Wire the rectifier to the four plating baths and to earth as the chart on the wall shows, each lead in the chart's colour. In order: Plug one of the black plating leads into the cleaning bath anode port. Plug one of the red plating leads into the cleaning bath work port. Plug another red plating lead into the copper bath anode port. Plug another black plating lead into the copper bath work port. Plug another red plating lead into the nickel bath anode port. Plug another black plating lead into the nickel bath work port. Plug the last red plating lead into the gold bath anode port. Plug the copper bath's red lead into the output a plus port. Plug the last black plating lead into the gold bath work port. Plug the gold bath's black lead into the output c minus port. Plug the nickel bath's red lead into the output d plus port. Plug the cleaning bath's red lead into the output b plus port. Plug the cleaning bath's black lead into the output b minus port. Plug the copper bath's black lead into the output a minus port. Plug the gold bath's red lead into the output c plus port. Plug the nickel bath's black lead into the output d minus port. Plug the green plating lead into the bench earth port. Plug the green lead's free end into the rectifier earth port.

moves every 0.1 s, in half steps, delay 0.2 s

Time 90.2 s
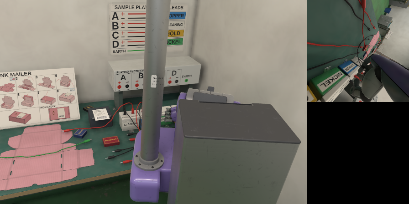C527 R534672557450541576431534436006t518531604i518566605m507536587r492531578l482532570e571627515

R594512455478464433500
R589510453475464435500
R585510450473466436500
R583508448468466435500
R578508448466468436500
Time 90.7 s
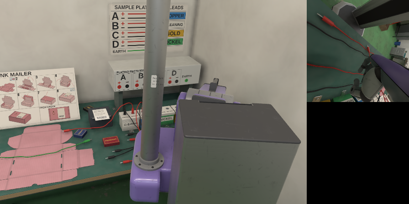C527 R557677544461576553478548415005t518531604i518565605m507536587r492531578l482532570e572616519

R575510451463470437500
R574514454463472437500
R565522462466474445500
R557532469469478454500
R539538478477486468500
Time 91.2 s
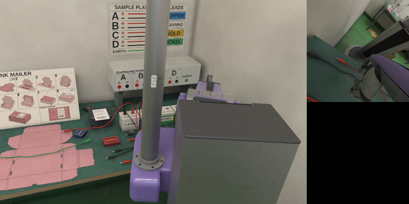C527 R577680531496597522521522405006t518531604i518565605m507536587r492531578l482532570e564619523

R525540486486492480500
R510536494493496488500
R504528499
hold
hold
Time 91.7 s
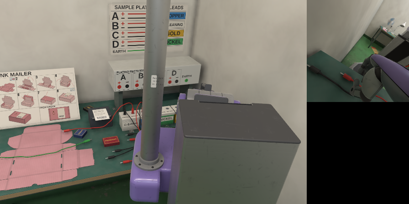C527 R585689527515598509533504406006t518531604i518565605m507536587r492531578l482532570e561630525

hold
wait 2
R504506500
R509512501500502500500
R516520502
R519524504500502500500
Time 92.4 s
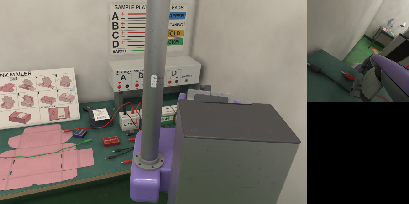C527 R586692527516598509532503405006t518531604i518565605m507536587r492531578l482532570e562632525

R516524502
R511522502
R506518500
R502516499
R500512500
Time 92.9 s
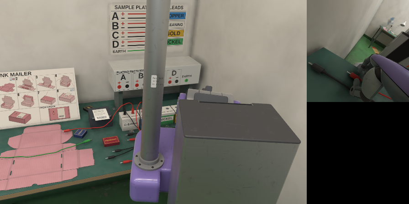C527 R589697528516598508531503405006t518531604i518565605m507536587r492531578l482532570e565637526

R500508500
hold
hold
Rt500502500i500498500
Rt500505500i500496500
